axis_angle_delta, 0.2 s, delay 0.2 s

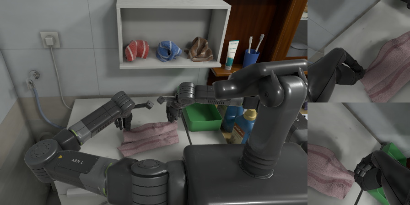R 524 96 99, -8 -1 -100, 97 21 -8, 0, tips 16 43 121, 21 57 124, 4 57 124, -12 54 121, -28 56 109. L 477 300 98, -5 -1 -100, -99 -9 5, 0, tips 14 -43 124, 23 -46 124, 4 -56 125, -13 -47 122, -28 -49 109. Base. Camera -301 249 786, 81 -7 -58, -6 -100 3

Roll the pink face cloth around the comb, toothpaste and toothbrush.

right position: 3.2 0.2 1.4; rotation: -0.06 -1.00 -0.01 0.2; thumb: 0.2 1.2 -0.5; index: -0.1 -0.9 -0.3; middle: 0.0 -0.3 -0.1; ring: 0.0 0.0 0.0; little: 0.0 0.0 0.0
left position: 2.9 1.5 1.4; rotation: 0.13 -0.98 0.13 0.2; thumb: 0.4 -2.1 -1.0; index: -0.3 0.8 -0.4; middle: 0.0 0.6 -0.2; ring: 0.0 0.0 0.0; little: 0.0 0.0 0.0
base: 0.0 0.0 0.0
